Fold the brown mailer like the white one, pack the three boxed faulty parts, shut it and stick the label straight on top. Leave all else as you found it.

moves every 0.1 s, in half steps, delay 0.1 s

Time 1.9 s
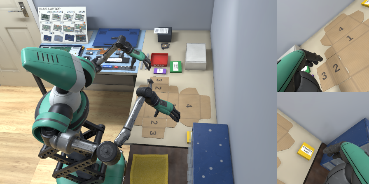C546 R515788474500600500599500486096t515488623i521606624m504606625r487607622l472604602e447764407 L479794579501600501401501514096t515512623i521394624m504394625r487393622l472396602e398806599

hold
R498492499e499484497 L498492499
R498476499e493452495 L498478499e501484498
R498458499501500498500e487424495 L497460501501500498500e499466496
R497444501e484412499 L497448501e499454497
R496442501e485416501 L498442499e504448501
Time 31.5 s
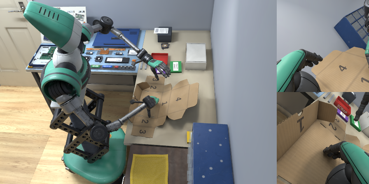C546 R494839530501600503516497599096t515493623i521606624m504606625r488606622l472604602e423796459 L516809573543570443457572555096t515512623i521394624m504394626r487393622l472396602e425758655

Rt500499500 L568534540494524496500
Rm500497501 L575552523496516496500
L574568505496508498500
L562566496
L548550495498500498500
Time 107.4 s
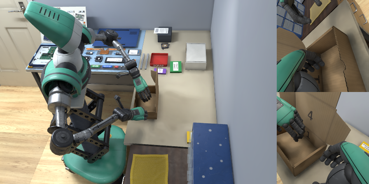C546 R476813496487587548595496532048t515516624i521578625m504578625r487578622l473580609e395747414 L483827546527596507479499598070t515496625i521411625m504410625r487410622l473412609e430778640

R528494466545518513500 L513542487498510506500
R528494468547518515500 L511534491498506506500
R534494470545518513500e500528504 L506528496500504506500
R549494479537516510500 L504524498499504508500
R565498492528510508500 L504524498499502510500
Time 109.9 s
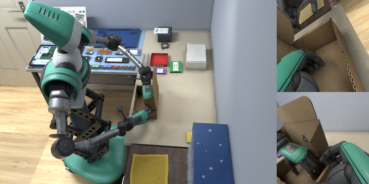C546 R480816512501555583597480512046t515516624i521574625m504578625r487578622l473580609e395769420 L487839542501600499487501599071t515496624i521410625m504410625r487410622l473412609e436780632

R504500526i500501500
R490504501
R471508480i500503500 Lt499496500
R460514459 Lm500500501
R455514449i501503500
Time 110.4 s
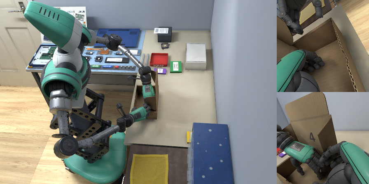C546 R477817514501555583597480512046t515516624i521575626m504578625r487578622l473580609e390769420 L487839542501600499487501599070t515495625i521411625m504411626r487410622l473412609e436780632

R467512458 Lt499497500
R485506479i500501500
hold
R502500500 Lt500498500
hold
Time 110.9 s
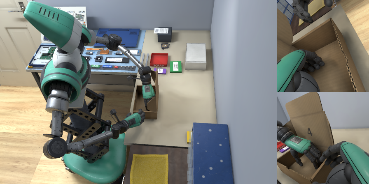C546 R471819507501555583597480512047t515516624i521578625m504578625r487578622l473580609e383769419 L487839542501600499487501599069t515494625i521411625m504411626r487410622l473412609e436780632

Rt500501500i500499500m500499500r500499500 Lt500499500
R504498500498500502500t500503500i500498500r500498500l500498500 L498514504502500500500
R508492499496500504500t500509499i500495500m500498500 L496514504502500498500m499500500
R510488495492502503500t500504500i500498500 L496514504504498498500t500499500
R508488495492502503500t500510498i500495499m500496499 L496512504504498498500t500499500
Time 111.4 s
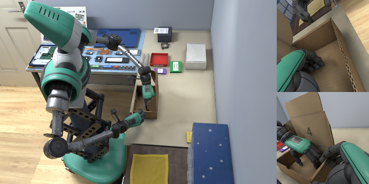C546 R472818507500558582598482512039t515522624i521574625m504576625r487576622l473579609e386765417 L487839542503600500486500599069t514494624i521411625m504411625r487410622l473412609e435780632

R508488497492500503500t500497500i500501500m500499500 L496510506502498496500t501500500
R508488495492500503500 L496510506502498496500
R508488493490502503500 L496508506502498496500t502501500
R508490497490502505500 L498508504502498496500
R508488497490502505500i500501500 L498508504502498496500t502502500
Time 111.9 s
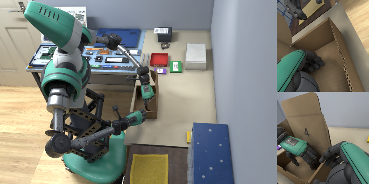C546 R474815505500563577598485512041t515519624i521575625m504575625r487576622l473579609e393754415 L487839543506600501485500599069t514494624i521410625m504410625r487410622l473412609e434780633

R511488489492502503500 L498506504502498496500
R509488489492502503500 L496506506502498496500m501500500
R507488490492502505500e508478499 L496504504502498496500
R511484491488504505500e508478497 L496504504502496496500t501502500
R527462482473508510500e508478499 L497502510502488496500i501501501
